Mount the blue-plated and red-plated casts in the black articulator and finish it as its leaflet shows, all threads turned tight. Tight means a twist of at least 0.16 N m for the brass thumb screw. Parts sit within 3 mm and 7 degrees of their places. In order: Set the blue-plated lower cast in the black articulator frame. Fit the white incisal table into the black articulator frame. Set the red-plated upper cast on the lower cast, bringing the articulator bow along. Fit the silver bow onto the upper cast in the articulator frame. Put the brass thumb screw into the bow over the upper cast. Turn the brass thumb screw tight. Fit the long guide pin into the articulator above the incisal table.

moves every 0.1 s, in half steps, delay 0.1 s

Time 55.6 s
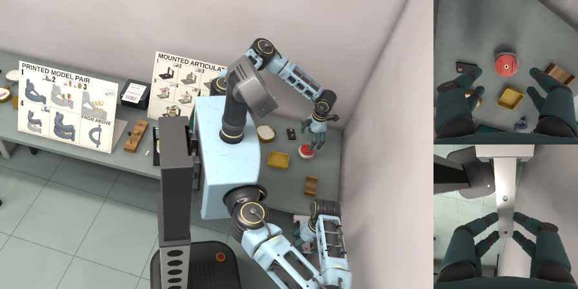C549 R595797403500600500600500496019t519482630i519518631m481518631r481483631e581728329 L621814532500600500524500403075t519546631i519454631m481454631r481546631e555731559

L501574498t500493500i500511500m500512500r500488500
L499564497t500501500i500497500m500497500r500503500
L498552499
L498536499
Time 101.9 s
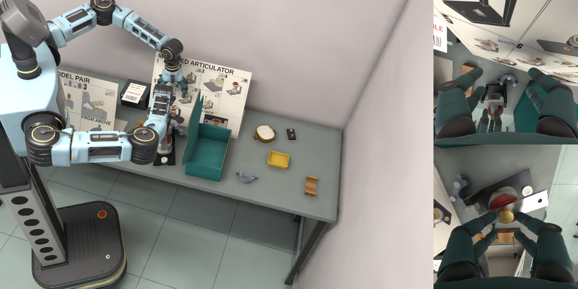C549 R464810526491600502475500403030t519477631i519523631m481522631r481477631e460739451 L474797571501600499600499509072t519544631i519455631m481455631r481544631e405722601

R498498499502502501500t500504500i500496500m500495500r500504500
R498498499502504501500
R496498498500506500500t500504500i500496500r500504500
R498498499500508500500t500504500i500499500m500496500r500504500
R498498499500516500500t500502499i500496499m500496499r500504499
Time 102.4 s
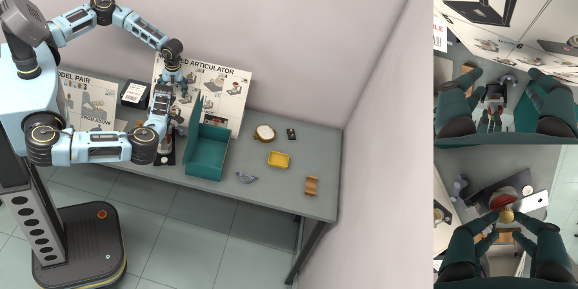C549 R464810527491600502473500404024t519480631i519520631m481518631r481481631e460739451 L474797571501600499600499509072t519544631i519455631m481455631r481544631e405722601

R501500503501528498500t500506497i500489496m500490496r500510496
R502500505501554498500t500510496i500481493m500484493r500516493e500496500
R505498507500580500500t500510496m500485493r500515494
R509498509500604500500t500511496i500481493m500489495
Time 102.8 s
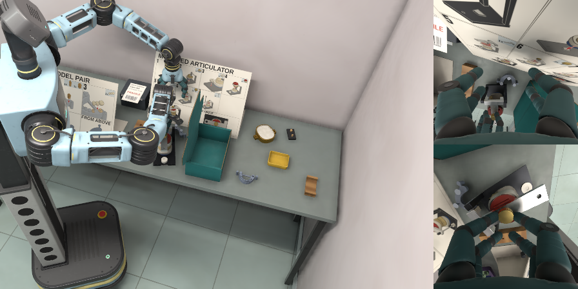C549 R464810527492600504461500408020t519482630i519519630m481512629r481487629e460739450 L474797571501600499600499509072t519544631i519455631m481455631r481544631e405722601

R511498508500622500500t500512496m500493497
R514498508500630500500e500500500
R516498504500634500500e500500504
R516498500500634500500e500500504
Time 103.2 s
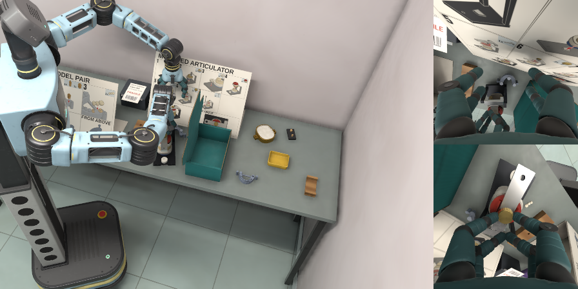C549 R467810529496600508408500460019t519483630i519517630m481506626r481493627e460740450 L474797572501600499600499509072t519544631i519455631m481455631r481544631e405722601

R516498495500634500500e499502502
R516498491500634500500e499502502
R516498488500634500500e499502502
R513498484500634500500e499504502
